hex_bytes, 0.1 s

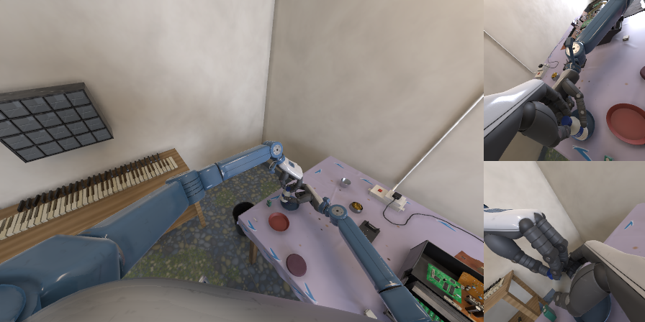R 266 770 596, -89 37 26, 28 -1 96, 38, tips 20 35 176, 34 94 178, 9 95 178, -14 61 80, -31 60 72. L 261 718 594, -2 100 -1, -99 -1 15, 15, tips 14 -50 176, 34 -86 177, 8 -86 178, -14 -61 80, -31 -59 72. Camera 1609, 0 65 76, 100 0 0

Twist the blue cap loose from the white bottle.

800800801800800800D368008008008008008007FD7F37F58008008008008008008007FC7FB80A7FB67CFFE80C7FE8038008008008038137F7800800800800800800
